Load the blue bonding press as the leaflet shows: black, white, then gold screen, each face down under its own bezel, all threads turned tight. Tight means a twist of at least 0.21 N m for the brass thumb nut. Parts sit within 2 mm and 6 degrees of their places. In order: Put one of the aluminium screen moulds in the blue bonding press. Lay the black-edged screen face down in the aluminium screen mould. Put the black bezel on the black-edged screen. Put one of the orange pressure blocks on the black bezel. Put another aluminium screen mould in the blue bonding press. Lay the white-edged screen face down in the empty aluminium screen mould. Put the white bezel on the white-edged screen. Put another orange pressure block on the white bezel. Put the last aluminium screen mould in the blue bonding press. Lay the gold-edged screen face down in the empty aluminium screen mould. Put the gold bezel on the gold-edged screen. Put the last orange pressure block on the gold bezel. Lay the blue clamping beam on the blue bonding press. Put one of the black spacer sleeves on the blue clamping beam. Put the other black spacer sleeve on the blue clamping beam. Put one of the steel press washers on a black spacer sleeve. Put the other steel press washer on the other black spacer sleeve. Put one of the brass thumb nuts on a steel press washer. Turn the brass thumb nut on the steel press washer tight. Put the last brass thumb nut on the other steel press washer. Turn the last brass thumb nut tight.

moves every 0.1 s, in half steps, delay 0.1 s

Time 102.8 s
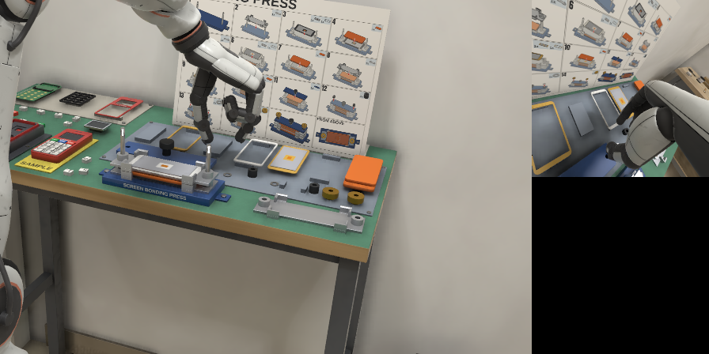C525 R493614534499600500596501526024t522533676i522594677m509562604r486557593l470556584e433528423

R529500527500534498500t499501500i499502500
R531498526500534500500
R531500526500534500500t500501500
R531502526500534498500
R529508527500534498500
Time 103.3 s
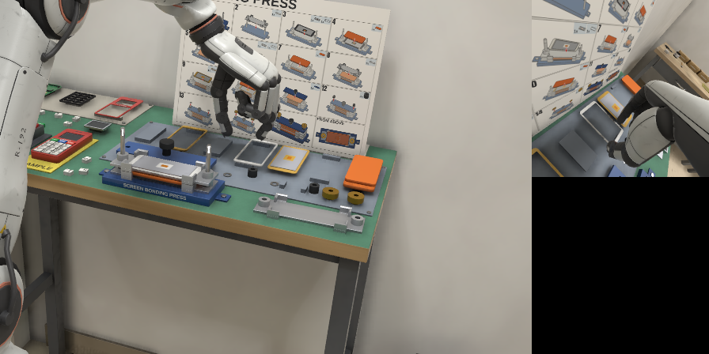C525 R501614542499600500600501493025t521534676i522598678m509562605r486557594l470556585e438537440

R525520523500526500500
R521532519500518500500
R512524509
R504510502500502500500
hold
